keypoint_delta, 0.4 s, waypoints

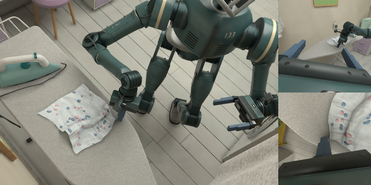R 85 1040 421, -9 94 -34, -97 0 26, 0. L 429 825 368, -98 7 -19, -16 33 93, 110. Camera 1857, 14 88 46, 99 -16 0

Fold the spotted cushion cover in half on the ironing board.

R489455481541500488464500508 L500500500
